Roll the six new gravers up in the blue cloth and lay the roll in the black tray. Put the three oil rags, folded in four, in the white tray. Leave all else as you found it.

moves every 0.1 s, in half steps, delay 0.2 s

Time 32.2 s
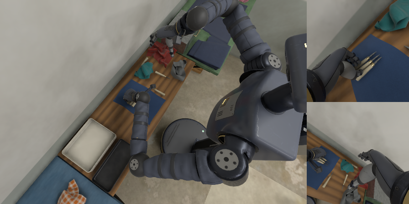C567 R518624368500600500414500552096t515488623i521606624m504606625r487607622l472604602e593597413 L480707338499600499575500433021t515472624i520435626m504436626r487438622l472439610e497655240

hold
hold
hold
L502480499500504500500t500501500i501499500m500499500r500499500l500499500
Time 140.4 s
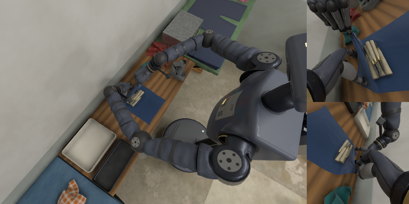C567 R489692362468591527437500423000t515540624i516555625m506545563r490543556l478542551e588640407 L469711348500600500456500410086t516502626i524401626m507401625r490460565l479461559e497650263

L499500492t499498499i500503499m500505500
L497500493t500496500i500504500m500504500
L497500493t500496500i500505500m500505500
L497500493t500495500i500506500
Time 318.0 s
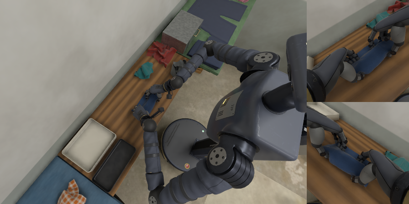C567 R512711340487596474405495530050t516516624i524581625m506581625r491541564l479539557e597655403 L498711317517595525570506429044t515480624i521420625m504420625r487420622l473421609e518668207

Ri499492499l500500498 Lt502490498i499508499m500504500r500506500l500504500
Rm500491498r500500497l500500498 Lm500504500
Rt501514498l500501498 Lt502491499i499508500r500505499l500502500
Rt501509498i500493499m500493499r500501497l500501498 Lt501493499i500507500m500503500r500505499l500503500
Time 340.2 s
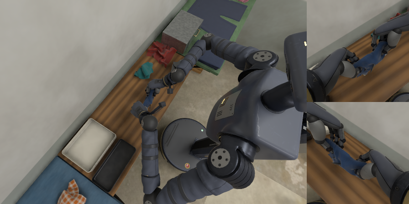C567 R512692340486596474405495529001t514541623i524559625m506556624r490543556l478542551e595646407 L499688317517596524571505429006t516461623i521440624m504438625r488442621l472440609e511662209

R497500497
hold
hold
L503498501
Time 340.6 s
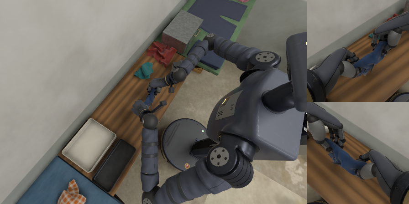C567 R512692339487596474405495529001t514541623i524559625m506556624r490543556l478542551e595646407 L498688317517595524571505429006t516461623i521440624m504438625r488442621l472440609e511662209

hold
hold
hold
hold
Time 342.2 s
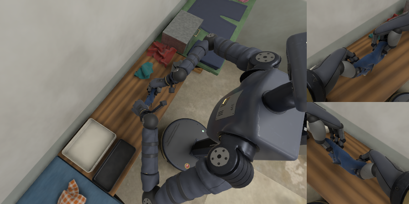C567 R512692339487596474405495529001t514541623i524559625m506556624r490543556l478542551e595646407 L499688317517595524571505429006t516461623i521440624m504438625r488442621l472440609e511662209

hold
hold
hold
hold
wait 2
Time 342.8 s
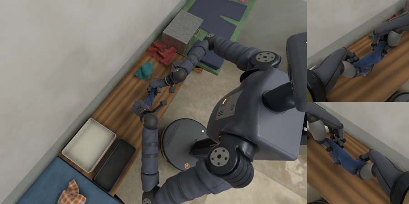C567 R512692339487596474405495529001t514541623i524559625m506556624r490543556l478542551e595646407 L499688317517595524571505429006t516461623i521440624m504438625r488442621l472440609e511662209

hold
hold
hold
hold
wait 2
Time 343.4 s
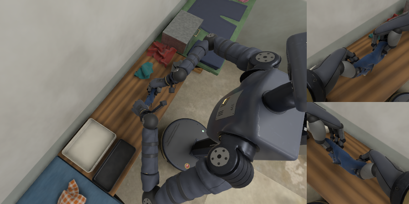C567 R512692339487596474405495529001t514541623i524559625m506556624r490543556l478542551e595646407 L499688317517595524571505429006t516461623i521440624m504438625r488442621l472440609e511662209

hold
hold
R494506502502500504500 L494504502503500503500
R487514506502500506500 L486508504504500505500
R485520506502500510500 L486512504507500506500
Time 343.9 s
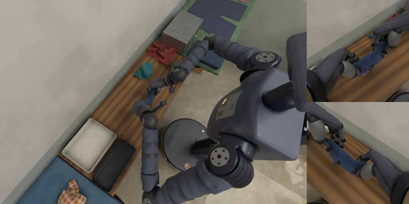C567 R511692340486596474405494529001t514541623i524559625m506556624r490543556l478542551e595646407 L498688317516595525571507429006t516461623i521440624m504438625r488442621l472440609e512662208

R489522505503500512500 L488514503508500509500
R496522502504500514500 L493516499512500512500
R503520497505500517500 L500520496514500512500
R508520492506498519500 L506522493514502513500
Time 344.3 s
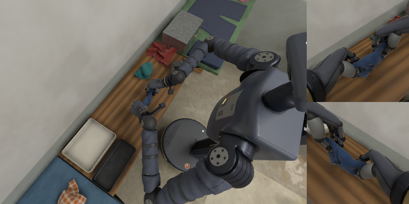C567 R508697341478595476405485529001t514541623i524559625m506556624r490543556l478542551e597651406 L495692318510595531570516430006t516461623i521440624m504438625r488442621l472440609e515663206

R509520492506498519500 L508524492514502513500
R510520493506498519500 L509526492514502513500
R512518493506498519500 L509526492514502513500
R514516492505498517500e527524491 L509524492514500513500
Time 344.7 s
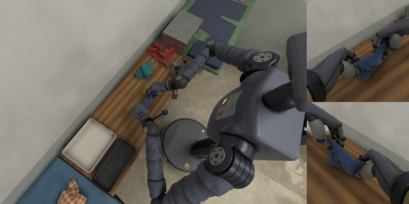C567 R510701339465591480408470527001t514541623i524559625m506556624r490543556l478542551e603658403 L496697317501591541566530431006t516460623i521440624m504438625r488442621l472440609e522666200

R514514492503500518500e525522492 L514522492512500512500
R514514492503500516500e526522489 L516520491511502511500
R516514491504498515500 L515520489511502511500
R518512490504498515500 L517520488511500511500
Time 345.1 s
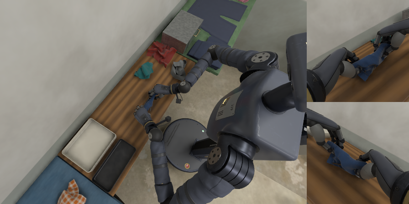C567 R512705338453587483413458525001t514541623i524559625m506556624r490543556l478542551e609663401 L499702315493586550562543434006t516460623i521440624m504438625r488442621l472440609e531670196

R518512490504500514500 L519520489511500511500
R518512490504500514500 L519518489511502511500
R519512489504498515500 L519518488513502510500
R522514491504498515500 L520520487513502510500
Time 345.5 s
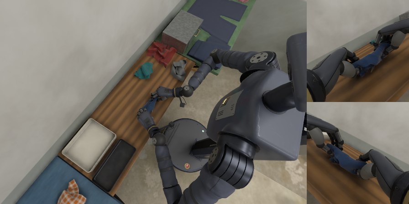C567 R516707336444581485418447523001t514542623i524559625m506556624r490543556l478542551e615668398 L502706313487581557557553438006t516460623i521440624m504438625r488442621l472440609e543673193

R524516490504498515500 L523520488511502511500
R521518489503498512500i499493498 L519516489510502509500
R516518491501498508500t502506498i499495498m500496499 L514512492508500508500
R508516494r500499501l500500501
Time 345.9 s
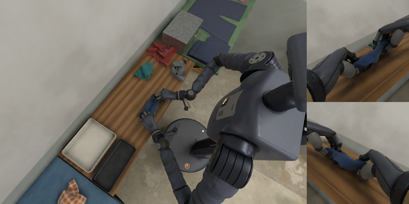C567 R520708334434574487425437519002t513542623i524559625m507559624r490543556l478542551e621671396 L507709311482574564552563442006t516460623i521440624m504438625r488442621l472440609e558677193

Rt502503500i499496499m499496500r500499502 L500502500
Rm499495499l500499502
Rt502503499r500499502l501499502
Rr500499502l501499502 L500500500
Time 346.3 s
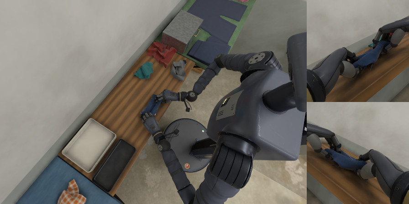C567 R521709333432572487427434519004t514541623i524559626m506561625r490542558l478541552e623672395 L508710310480573565551565443006t516460623i521440624m504438625r488442621l472440609e561678193

hold
hold
hold
hold
hold
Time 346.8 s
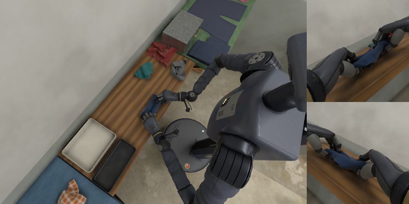C567 R521709333432572487427434519005t514541623i524559626m506561625r490541560l479540554e623672395 L508710310480573565551564443006t516460623i521440624m504438625r488442621l472440609e561678193

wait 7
R500500500500500500500
hold
Rt502505499m500495499
Rt502506498i499496498m500495499
Rt502508498i499495498r500500499l500500499
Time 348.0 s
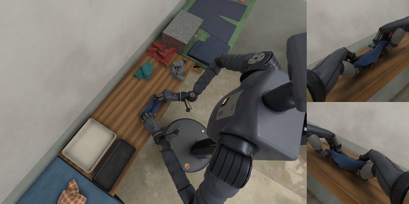C567 R521708333431572488427434519003t514541623i524559626m506559625r490541560l479540554e623672395 L508710310480573565551564443006t516460623i521440624m504438625r488442621l472440609e561678193

R500500500500500500500t502509497m499495498r500501498l500501499
Rt502509497i499494498m499495498l500501498
Rt502510496i499493498m500494498r500501498
Rt502510496r500501498
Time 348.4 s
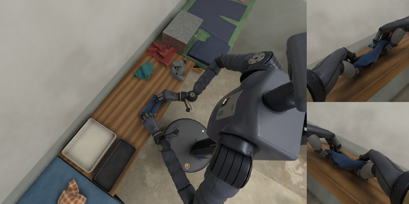C567 R521708333431572488428434518002t514542623i524559625m506557624r490542559l478541553e623672395 L508710310480573565551564443006t516460623i521440624m504438625r488442621l472440609e561678193

R500500500500500500500m500495498l500501499
hold
Rt502510496r500500499
hold
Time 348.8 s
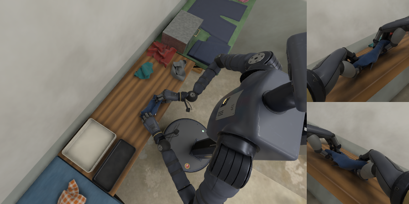C567 R521708333431571488428433518000t514542623i524559626m507556624r490543557l478542552e623672395 L508710310480573565551564443006t516460623i521440624m504438625r488442621l472440609e561678193

R500502500
R500508500498500496500t502506498i499494498m500497499r500499501l501499501
R499512498498500494500t501498500i499498499m500501500r500500504l501499503 L500498500
R497512499498498494500t501492502i500501500m500503502r500498509l501498504 L501496502
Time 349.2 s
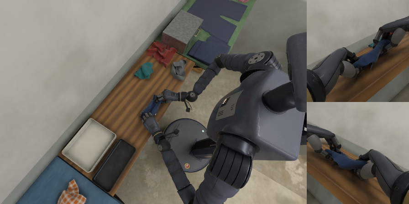C567 R521708333431572488427434519000t514542623i524559626m506556624r490543556l478542551e623672395 L508710310480573565551564443006t516460623i521440624m504438625r488442621l472440609e561678193

R497510499t501490502i500503500m500505502l501498507
R498506501500500496500t500490501i500505500m500505501 L498496501t500502501i500500501r500499500l500499500
Rt500492500m500503500 L498494501t499507501i500497501m500498500r500495500l500495500
R498500501499500498500t500492500i500504500m499503500l500500501 L501494502t499510502i500495501m500497501r500493500l500493500
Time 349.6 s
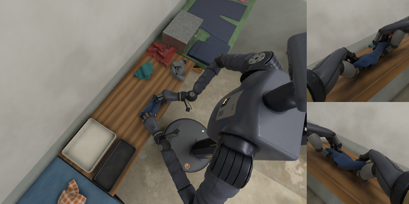C567 R521709333434574487425436519016t515532625i524561625m507564626r490541565l479539558e623672395 L508709310480573565551564443006t516461623i521440625m504438625r488442621l472440609e561678193

R498496501t500492500i500503500m500503500 L503496501t500509501m500497500l500494500
R500496500t500491500i500504500m500503500 L500496500t500508500i500495500m500495500r500494500l500494500
Rt500491500i500504500m500503500 L500496500t500504500i500498500m500497500r500497500l500497500
R503498501t500491500i500504500m500504500 L502496499t500506500i500495500m500495500r500494500l500494500
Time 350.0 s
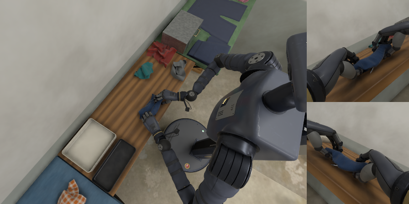C567 R521709333434574486425437519025t515526624i524565625m506566626r490541566l479539559e622671395 L508708311480573565551564443020t515470624i521435625m504436625r488435621l472434609e560677193

R506498499500498500500t500490500i500505500m500505500 L503498497500502500500t500504500r500496500l500496500
R509498496t500490500i500504500 L505496496t500506500i500494500m500495500r500494500l500494500
R513500494500498500500t500489500i500505500m500505500 L508496494500502500500t500503500i500497500r500497500l500497500
R515500494500496500500t500489501i500504500 L509496492500502500500t500505500i500495500m500495500r500495500l500495500
